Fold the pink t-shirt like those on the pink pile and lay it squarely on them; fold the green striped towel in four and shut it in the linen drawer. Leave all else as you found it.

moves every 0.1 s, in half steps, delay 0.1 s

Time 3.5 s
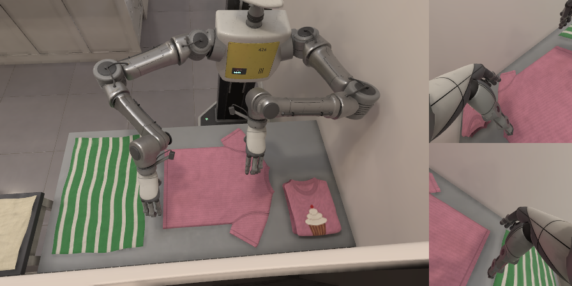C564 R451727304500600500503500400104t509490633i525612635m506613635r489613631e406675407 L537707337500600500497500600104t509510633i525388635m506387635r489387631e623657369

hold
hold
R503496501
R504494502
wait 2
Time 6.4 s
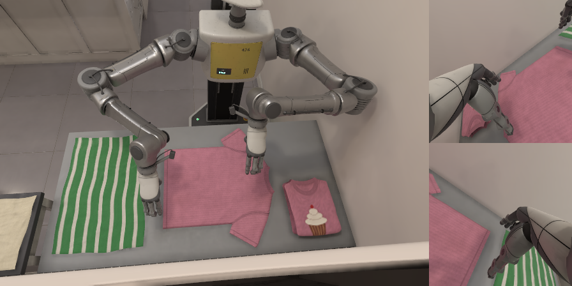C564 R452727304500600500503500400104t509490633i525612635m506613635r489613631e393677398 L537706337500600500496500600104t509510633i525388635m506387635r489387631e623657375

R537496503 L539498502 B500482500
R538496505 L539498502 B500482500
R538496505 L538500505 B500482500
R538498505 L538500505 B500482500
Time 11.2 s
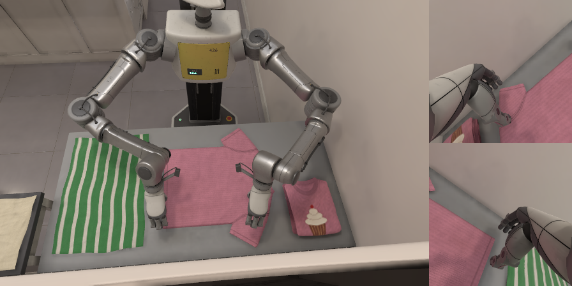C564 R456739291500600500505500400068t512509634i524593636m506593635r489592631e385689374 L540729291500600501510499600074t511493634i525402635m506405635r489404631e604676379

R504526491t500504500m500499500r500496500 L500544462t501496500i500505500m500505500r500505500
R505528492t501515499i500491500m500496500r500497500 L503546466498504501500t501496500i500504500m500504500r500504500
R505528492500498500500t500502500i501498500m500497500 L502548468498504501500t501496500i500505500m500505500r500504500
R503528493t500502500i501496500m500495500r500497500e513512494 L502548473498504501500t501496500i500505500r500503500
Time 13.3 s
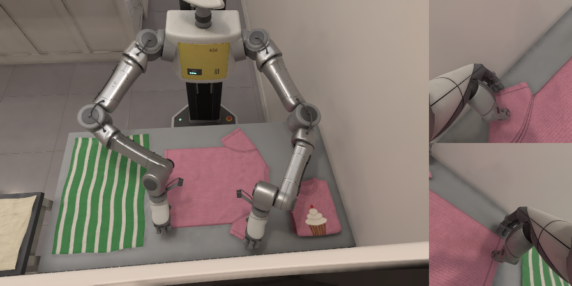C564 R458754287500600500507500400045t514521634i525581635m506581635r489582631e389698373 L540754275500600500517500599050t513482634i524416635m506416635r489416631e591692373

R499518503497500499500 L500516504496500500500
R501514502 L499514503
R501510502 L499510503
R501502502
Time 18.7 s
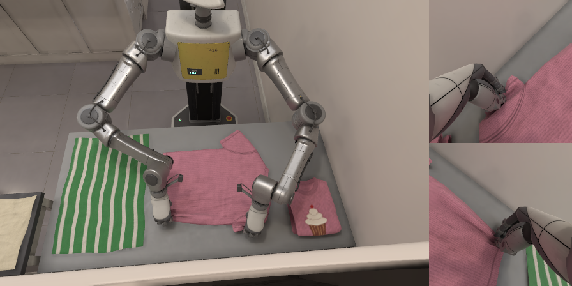C564 R458758292500600498507498400000t518549631i525561635m506560635r488556631e386702376 L541758281499600498518502598000t519451631i524438635m506442634r489443631e598694376

R499500503t502525487 L501496502t502475487m500508497
R499496503497500499500t502525487i499479491 L499488503497500499500t502475487
R499492503494500501500t502525487 L499478505496498500500t502475487
R498486504491502501500t502525487e497498502 L498468508494498501500t503475487i494519492r500501500
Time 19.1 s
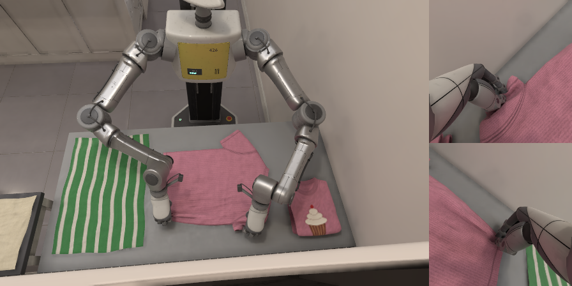C564 R458758292501600498507498400000t519549631i522562636m505559635r489556631e386702376 L541758281500600497518503598000t519451631i528440635m506442634r489444631e598694376

R498482504491502501500t502525487r500499500e495496503 L500464512494498501500t503475487
R499480505490500499500t502525487e493498504 L499462514494496501500t503474487m500509496
R499482505490500499500t502525487 L500462516492496502500t503474487
R499482505489500497500t502525487 L498460520491496501500t503474486r499501500
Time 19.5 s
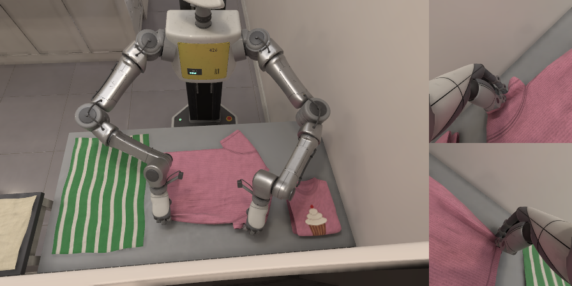C564 R458755292500600491507491401000t519550631i522562636m505559635r489555631e384701377 L541751282499600493515507599000t519450632i529441635m506442635r489445631e601690377

R498480508487500498500t502525487 L498458524491494501500t503474486m499510495
R498480513487500498500t502525487 L495458531489492502500t503474486i492519492r500501500
R498482515488500500500t502525487m500491496 L495458534489492502500t503474486
R499484517487500501500t502525487 L495464538488492500500t503474486
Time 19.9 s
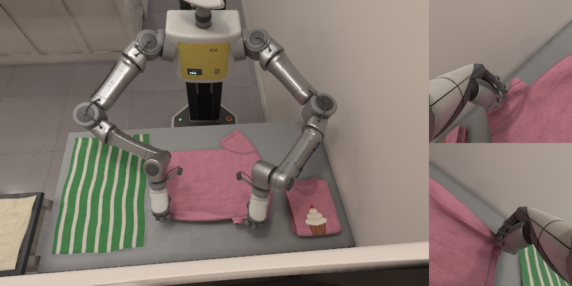C564 R457752293502599483507483402000t519550631i522562636m505559635r489555631e381702379 L541743286498599486511515598000t519450632i528440635m506442635r488446631e606685380

R499486517486500499500t502525487 L496468540488492500500t503474486i495521490
R499490517487500498500t503525487 L497476542488492500500t503473486i496522490
R499492517487500498500t503525486i499478490 L495480543489492502500t503473486
R499494517488500500500t503525486 L497486542491492501500t503473486
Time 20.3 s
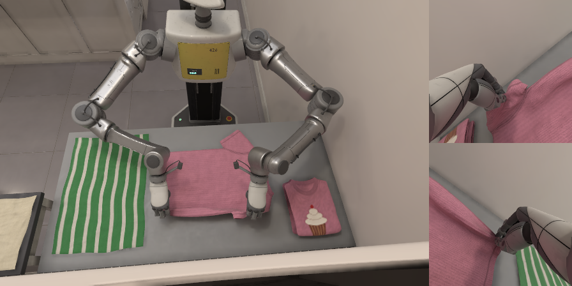C564 R457749296502597474506474404000t519550631i522562636m505559635r489555631e378704382 L540737293499597477505523597000t519450632i520438636m505443635r489446631e611682384

R499494517490500499500t503525486 L496488540491492501500t503474486
R499496514490500499500t502525487 L495490538490492499500t503474486
R498498513490500499500t502524487 L497492537492494498500t503474486
R498498513493500500500t502524487 L496496533493494500500t503474486
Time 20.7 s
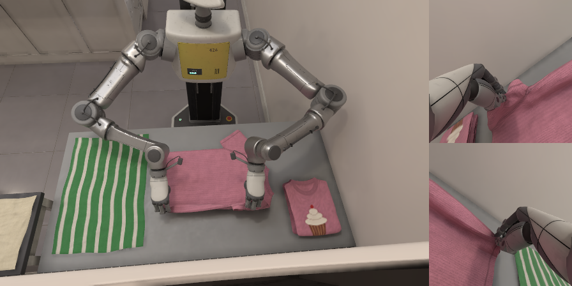C564 R457748298502594467506467406000t519551631i525562636m505559635r489555631e376707384 L539734301500595470500530595000t519450632i522438636m506443635r489446631e614682386

R498498513496500500500t502524487i497478491 L498498527495496499500t503474486
R500500507497500499500t502524487 L499500517497498499500t503474486
Rt502524487r500499500 L500498507t503474486
Rt503525487i491484493m501490495 Lt503474486
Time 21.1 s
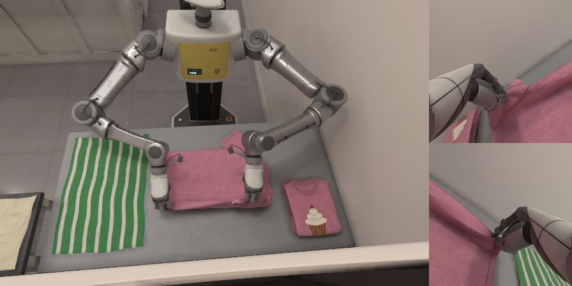C564 R457748300503593463506463407000t519550631i531557635m505559635r489555631e375709386 L539734306501594466497534594000t519450632i522438636m506443635r489446631e615682387

Rt503525487 Lt503474486
Rt503525487r500499500 Lt503474486
Rt503525487i492482492m499489495 Lt503474486
Rt503525487 Lt503474486
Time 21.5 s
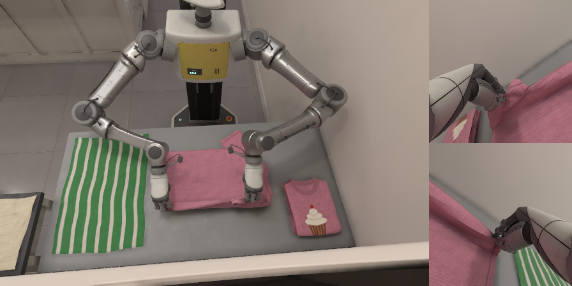C564 R457748300503593463506463407000t519551631i529558636m507560636r489553631e375709386 L539734306501594466497534594000t519450632i522438636m506443635r489446631e615682387

R499498503498500501500t503525486 L500500504t503474486
R500498504496500500500t503525486i493480490r500499500 L498502513497498499500t503474486
R500500507496500500500t503525486e498502501 L498504520493496500500t503474486
R499500510495500499500t503525486 L497504525491494501500t503474486
R499500510493500500500t503525486i493480491 L498506527490494499500t503474486
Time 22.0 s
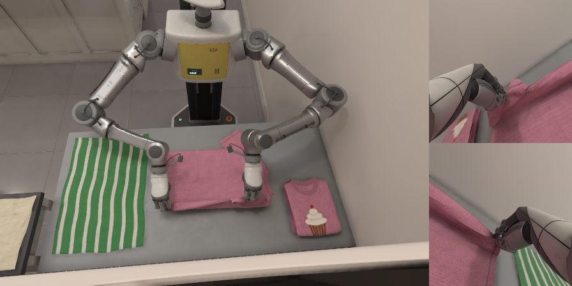C564 R457748300503592461506461408000t519551631i528559636m506560636r489553631e375709386 L539734308502593464496536593000t519450632i522438636m506443635r489446631e616683387

R500500512490500499500t503525486 L497508530490494499500t503474486
R500504512491500501500t503525486 L496512533490494499500t503474486
R500504512490500499500t503525486i497476489 L495516534490494499500t503474486
R500504512490500499500t503525487 L495518534490492499500t503474486
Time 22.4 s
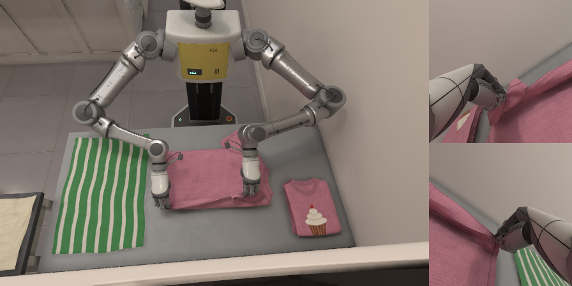C564 R456748302503590456506456411000t519552631i522563637m506559636r489552631e374712388 L538736313503591458492542590000t519450632i522438636m506443635r489446631e616686388

R500504512490500499500t503525487 L495520531489492497500t503474486e490516492
R500504512488500500500t503525487 L493524530489494497500t503474486e474458473
R498508513488500500500t503525486m500488494 L491526531490494499500t503474486e442386451
R498508513490500499500t503525486 L496526528492494498500t503474486e406356438
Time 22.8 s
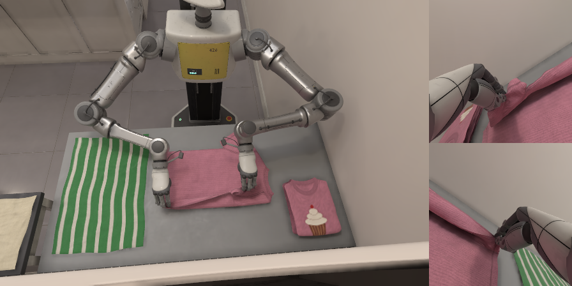C564 R457749304503586449506449414000t519552631i524563637m506559636r489552631e373716390 L537741319506587451489549586000t519450632i522438636m506443635r489446631e614686386

R497510511490500499500t503525486 L500526523491492496500t503474486e389372441
R499510510489500497500t503525486 L502526522492492495500t503474486e390414450
R501510509490500499500t503525486 L502526522493494497500t503474486e396448460
R501508509490500499500t503525486 L501526521493494497500t503474486e409472466
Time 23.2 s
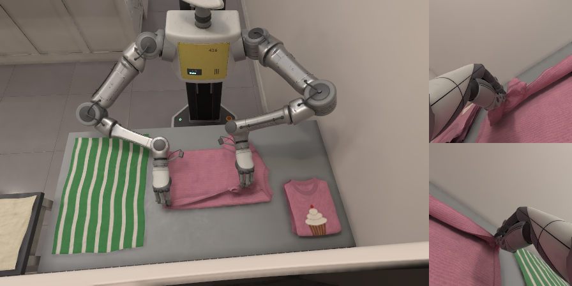C564 R456752306504582443505443418000t519552631i524563637m507559636r489552631e373720393 L537747324509583445486555582000t519450632i522438636m506443635r489446631e595662375

R501512509491500501500t503525486 L499526517493494497500t503474486e422492472
R501510509491500501500t503525486 L497522514493496497500t503474486e430500477
R501510506493500500500t503525486 L498520513495498499500t503474486e443508483
R501508506495500499500t503525486 L500516512496498498500t503474486e462510488
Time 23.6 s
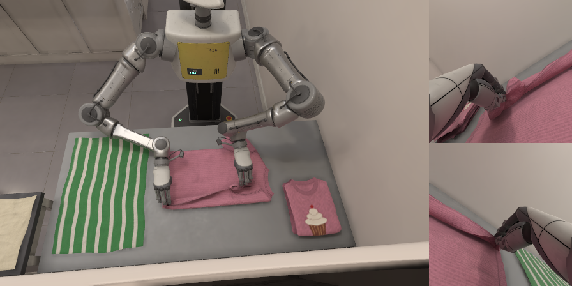C564 R456754307504578438505438422000t519552632i524562637m507559636r489552631e373723395 L537752327512580441484560579000t519450632i522438636m506443635r489446631e579658369

Rt503525486 L500508507t503474486e480508494
Rt503525486 Lt503474486e489504497
R501498502t503525486 Lt503474486
Rt503525486 Lt503474486
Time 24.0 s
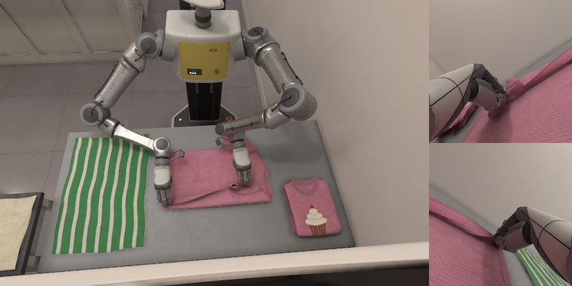C564 R456755307504577436505436423000t519552632i524562637m507559636r489552631e373725396 L536754328513579440484561577000t519450632i522438636m506443635r489446631e573659368

Rt503525486 Lt503474486
Rt503525486 Lt503474486
Rt503525486 L504500502t503474486
Rt503525486 L504500502498500501500t503474486
Rt503525486 Lt503474486
Rt503525486 Lt503474486
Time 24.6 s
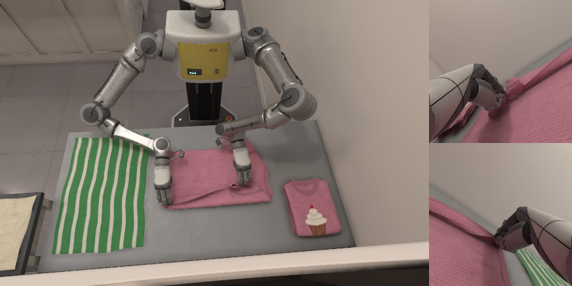C564 R456755307504577436505436423000t519552632i524562637m507559636r489552631e373725396 L537754328513579440484561577000t519450632i522438636m506443635r489446631e574659368

Rt503525486 Lt503474486
Rt503525486 Lt503474486
R501498502503500501500t502521489i497478491m499490495r500501500 L501498502503500501500t502478488i499521491m500507496
R501496502505500501500t500509496i499485494m499493496r500503500 L500496504t500490495i500513495m501504498r500497500
R502494503508500502500t498493502i501496498m500500499r500508500 L501494506505500501500t498507501i501502498m501496500r500492500
R500496504510500501500t498488503i501499498m500502499r500506500 L501494506505500501500t498510503i500500499m501496501r500494500
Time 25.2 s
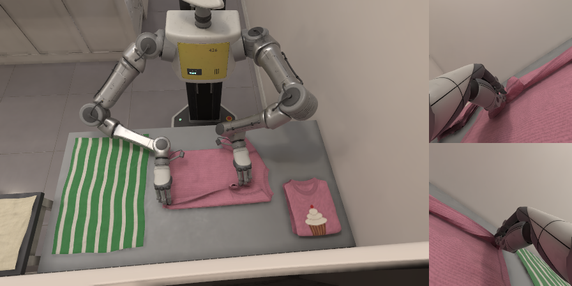C564 R456755307504578438505437422000t519552632i524563637m506559636r489553631e373725396 L537754328512580441484561578000t519450632i524438636m506443634r489446631e574659368

R500496504512500500500t498487503i499498498r500506500 L500494504505500501500t498513503i500499499m500494501r500494500
R499494503510500501500t498489502i499501499m500502500r500504500 L499496505505500501500t498510502i501497500r500496500
R502494503510500501500t499495500i500503500m500503500r500504500 L500496504505500501500i500496500m500496500r500495500
R502494503510500501500r500503500 L500496504505500501500t500502500
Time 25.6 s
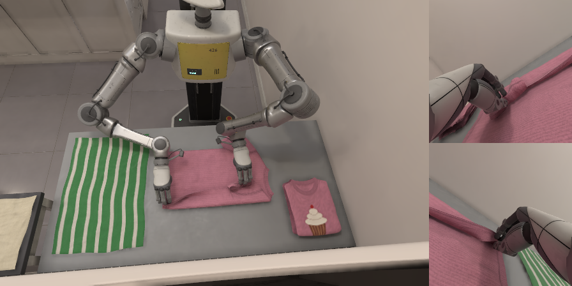C564 R456755308504582443506443418007t516538635i525561635m506561635r489561631e372722395 L536753329512582444483557580009t516463635i525437635m506437635r489438631e575657369

R502494503510500501500t500499500i500504501m500503500r500504500 L500496504505500501500t500501499i500497500m500497500r500497500
R499494503510500501500t500499500m500503500 L501496506505500501500r500498500
R499494503510500501500t500497500i500504500m500504500r500504500e500478488 L501494506505500501500t500503500i500497501m500497500r500497500
R502494503510500501500i500503500 L499494505
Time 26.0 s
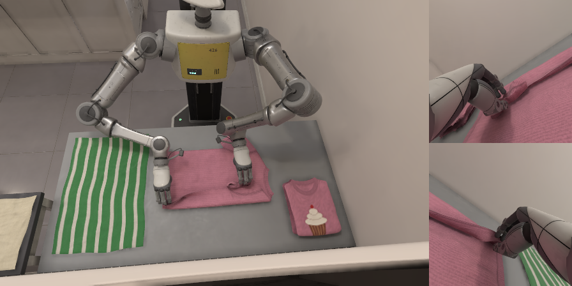C564 R456754308503586450506449414013t516536635i525565636m506565635r489566631e372719393 L536753330511584447483554582015t516465634i525434635m506434635r489433631e576655369

R502496503510500501500m500502500r500502500 L499494505505500501500t499504500i500496500m500496500r500496500
R502496503512500500500t499495500i500505500m500505500r500505500 L500496504505500501500t499506500i500494500m500494500r500493500
Rt499492500i500508500m500508500r500508500 L502496503t499507500i500492500m500492500r500492500
R501496502504500500500t499492500i500508500m500508500r500508500
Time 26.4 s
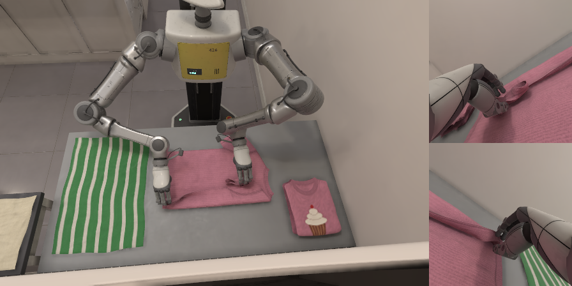C564 R456754309503590456506456410020t516532634i525569635m506569635r489570631e372716391 L536752330510586450482551584025t515470634i525429635m506429635r489428631e577653370

hold
hold
Lt500501500
hold
R502498503501500502500 L501498502503500501500
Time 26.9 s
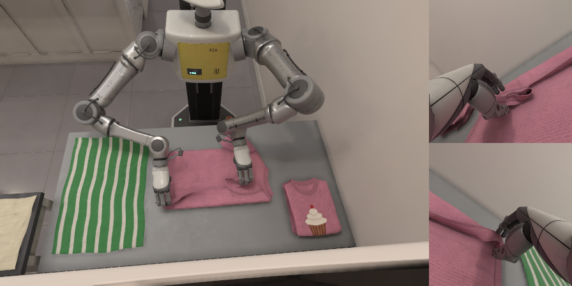C564 R456754309503591458506458410036t514525634i525577635m506577635r489577631e372715391 L536752331510586451482550584035t514475634i525423636m506423635r489423631e577653370

R501498502505500501500 L501498502508500502500
R501498502510500501500 L501498502513500502500
R500498500513500502500 L501500502514500503500
R500500500514500501500 L501498502516500504500
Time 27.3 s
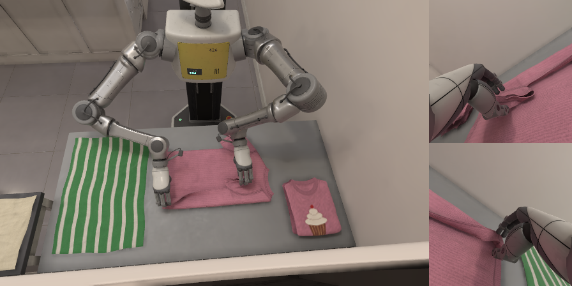C564 R456754309503593462506462408036t514525634i525577635m506577635r489577631e372714390 L536752331510589456482545587036t514475634i525423636m506423635r489423631e579651371

R502500499515500502500 L503498501516502504500
R501500502515500502500 L501498502516502504500
R502500503515500502500 L502500503516502504500
R500498504514500501500 L501500506516502504500
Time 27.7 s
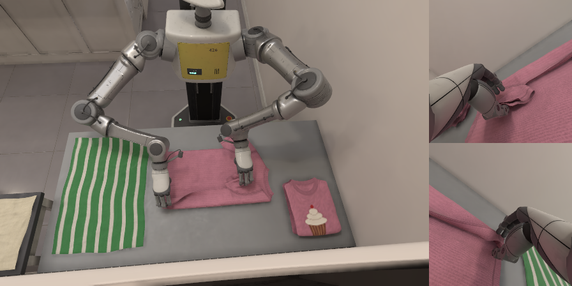C564 R456755309502596473507473404036t514525634i525577635m506577635r489577631e373710388 L536753331507594467481534592036t514475634i525423636m506423635r489423631e582647373

R500498504514500501500 L501500506515502502500
R500500504514500501500 L501500509515502502500
R501500506513500502500e506480487 L501502509515502502500
R502500511512500500500 L503502512516504504500
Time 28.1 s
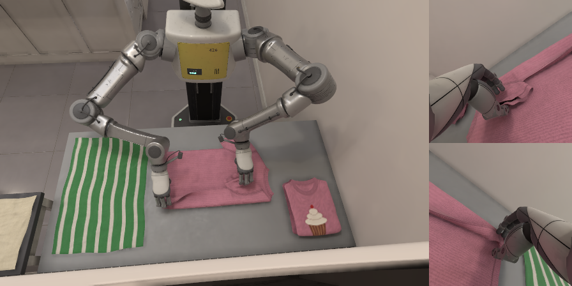C564 R456755310501598483507483402036t514525634i525577635m506577635r489577631e374707386 L536753333505597477482523596036t514475634i525423636m506423635r489423631e585645375

R500500519512500500500 L501502518514504503500
R499500529510500501500 L499500529514504503500
R498500539508500502500 L497502542513506502500
R497500544507500500500 L499502548510508501500
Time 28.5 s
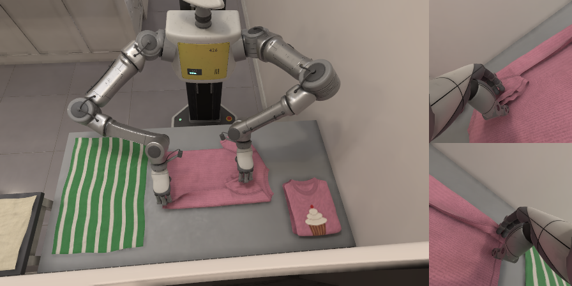C564 R456756315501599490507490401036t514525634i525577635m506577635r489577631e374704385 L536754337502599487484513598036t514475634i525423636m506423635r489423631e587642377

R498498543 L499502548507506500500
R499496540503500501500t500499500i500501500m500501500r500501500 L498500543505506501500t500501500i500499500m500499500r500499500e502494503
R500496535 L499498540
R499496533t500499500 L500496538503504501500t500502500m500499500r500498500
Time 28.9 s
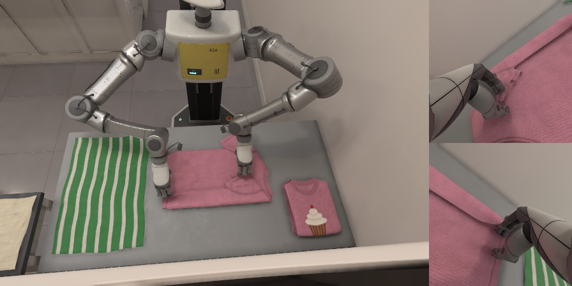C564 R455755323501600493507493401037t514524634i525577635m506577635r489578631e371704388 L535755347501600492489508599037t514475634i525423636m506423635r489422631e589641379

R500494531t500499500i500501500m500501500r500501500 L500494535503504501500i500499500m500499500
R499494526t500499500 L501494528
R499496517 L500496519
hold
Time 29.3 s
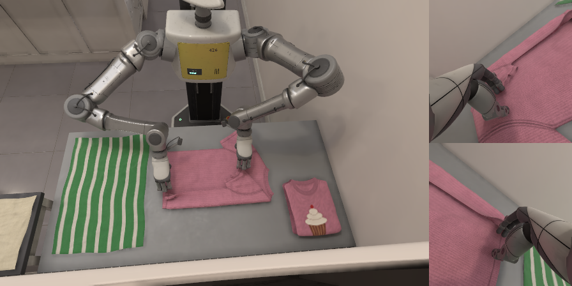C564 R455755329501600493507493401039t514523634i525578636m506578635r489579631e369704389 L535754353501600493491507599039t514477634i525421636m507422635r489421631e590640379

hold
hold
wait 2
R503498501 L501498502
hold
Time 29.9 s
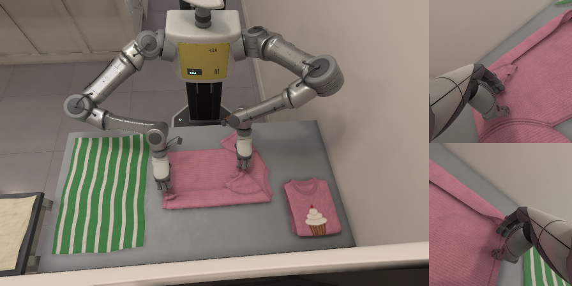C564 R455755329501600493507493400039t514523634i525579636m506579635r489579631e369704390 L535754353501600493491507599039t514477634i525421636m507421635r489421631e590640379

hold
hold
B495500500
B482500500
B465500500
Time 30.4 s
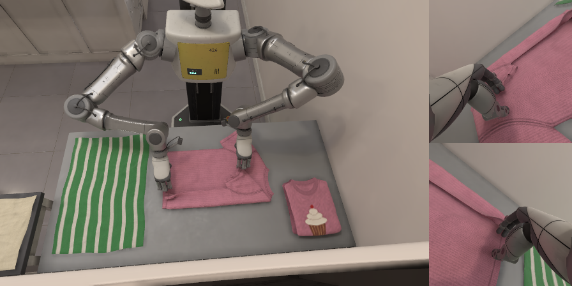C564 R455755329501600493507493400039t514523634i525579636m506579635r489579631e369704390 L535754353501600493491507599039t514477634i525421636m507421635r489421631e590640380

B454500500
B452500500
B460500500
B476500500
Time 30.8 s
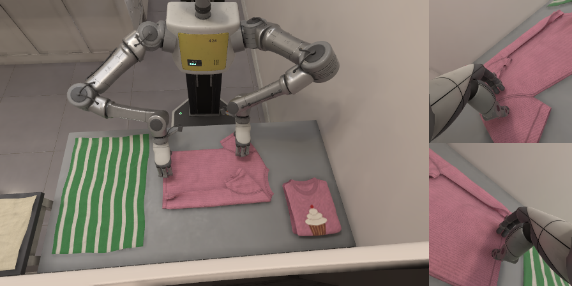C564 R454754346501600493507493401039t514523634i525579636m506579635r489579631e368704406 L534753371501600493491507599039t514477634i525421636m507421635r489421631e589640396

hold
hold
hold
hold
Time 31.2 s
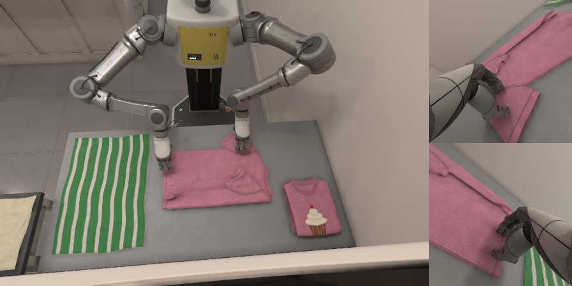C564 R454755351501600493507493400039t514523634i525579636m506579635r489579631e369705412 L534754375501600493491507599039t514477634i525421636m507421635r489421631e589640402

hold
hold
hold
hold
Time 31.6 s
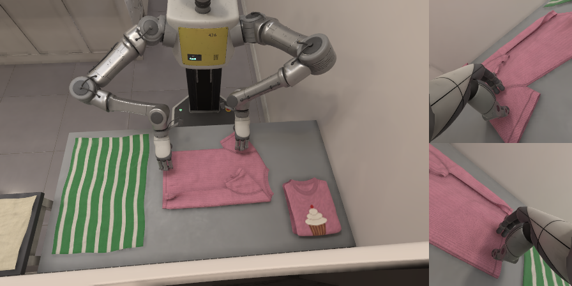C564 R454755352501600493507493401039t514523634i525579636m506579635r489579631e368704412 L534754376501600493491507599039t514477634i525421636m507421635r489421631e589640402

hold
hold
R500498507t500499500 L499498505500494500500t500501500i500499500m500499500
R497498511503500501500i500501500m500501500r500501500 L496498509503486501500r500499500
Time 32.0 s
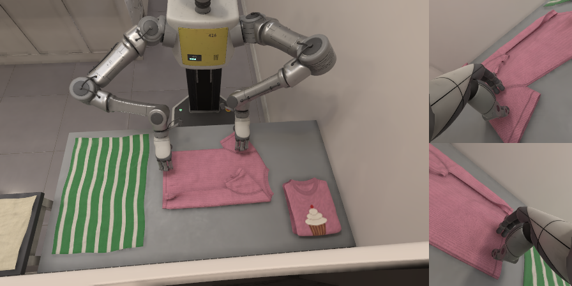C564 R454755351501600493507493400039t514523634i525579636m506579635r489579631e368704412 L534754376501600493491507599039t514477634i525421636m507421635r489421631e589640402

R497500514504500500500t500499500 L494500513503480501500t500502500i500498500m500498500r500498500
R497498514504500500500t500499500i500501500m500501500r500501500 L494502513503480501500t500501500i500499500m500499500r500499500
R498500515505500501500t500499500i500501500m500501500r500501500 L494502513503480501500t500502500i500498500m500498500r500498500
R498500515t500499500m500501500r500501500 L494502513503480501500i500499500m500499500r500499500
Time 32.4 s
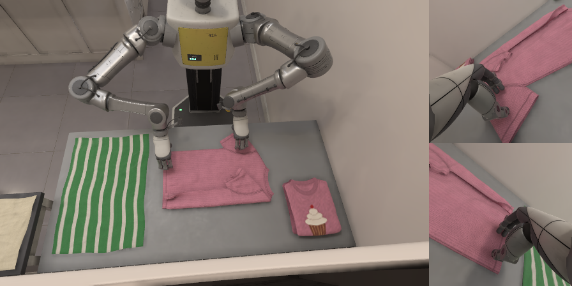C564 R454755354501600495507495400041t514522634i525579636m507579635r489580631e367704413 L533754378501600495480505598043t514478634i525420636m507420635r489419631e586641400

R498500513503500501500t500498500i500501500m500501500r500501500 L493504511503482501500t500503500i500498500m500497500r500497500
R496502509i500501500m500501500r500501500 L496506509503484501500m500498500r500498500
R497502507 L497506507503490501500
R499506505 L499508505500492500500i500499500
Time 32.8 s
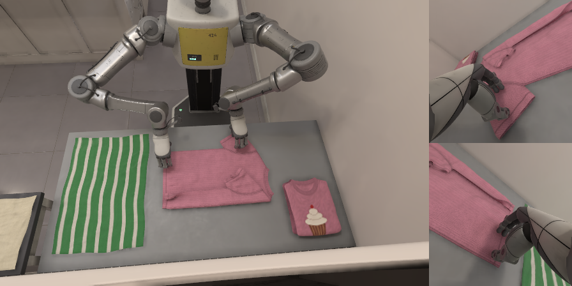C564 R453756356500600498507498400044t514521634i525581636m507581635r489581631e367704414 L532755380501600497467503594047t513481634i525418636m507417635r489417631e582644398

R500508504 L500510504t500501500
R500510504 L500512504500496500500
R500508504 L499512503
R500508504 L501510502
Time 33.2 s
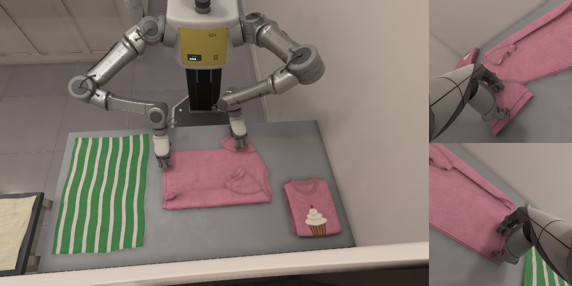C564 R453757356500600498507498400044t514520634i525581636m507581635r489582631e366705414 L532757380501600497463503593049t513482634i525417636m507417635r489416631e581646396

R501504502
hold
hold
R502502499t500501500i500499500r500497500 L502502499t500499500i500502500r500503500
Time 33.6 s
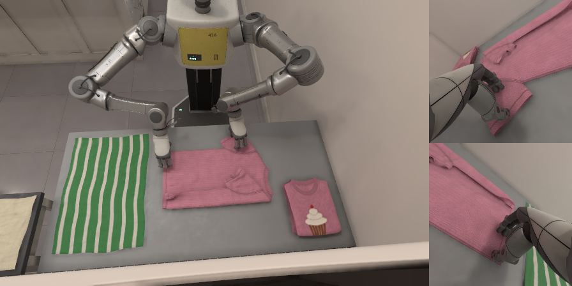C564 R453758357500600498507498400044t514521634i525581636m507581635r489582631e367705414 L531758380501600498463502593049t513482634i525417636m507417635r489416631e581647396

R501502497t501508499i500495499m500498499r500494500 L503502498t500492499i500505499m500502499r500506500
R500502496t501519496i499490498m500495499 L504502495t501481497i499511498m500505499
R501502495t503529492i499485496m500492498 L504502495t503470492i499516496m500509498r500504500
R502500496t503530490i498483496m500490498r500497500 L504502495t503469490i499518496m500511498r500504500
